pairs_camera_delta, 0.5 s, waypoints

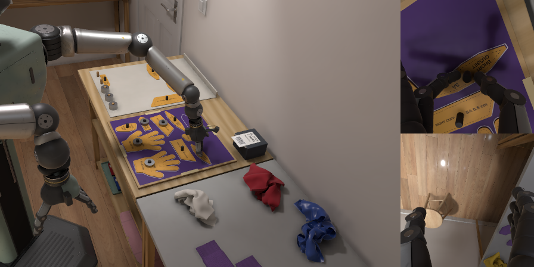R -363 222 1032, -10 77 63, 75 -36 55, 126, tips 0 -75 145, 23 74 147, 0 74 147, -23 74 147. L 3 77 1744, 13 75 64, -10 66 -75, 19, tips 0 19 145, 23 -98 134, 0 -17 146, -23 -98 133. Base. Camera 1197, 10 -77 -63

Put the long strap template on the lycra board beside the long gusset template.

R: position x=+0 y=+0 z=-1 rotation rx=+0.2 ry=-0.1 rz=+0.1 | L: position x=-2 y=-25 z=-13 rotation rx=-0.2 ry=+0.2 rz=-0.3 grip=+15 thumb thumb_x=+0 thumb_y=+7 thumb_z=+0 index index_x=+0 index_y=-6 index_z=-4 middle middle_x=+0 middle_y=-8 middle_z=+0 ring ring_x=+0 ring_y=-5 ring_z=-4 | base forward=+0 left=+0 turn_left=+0.0
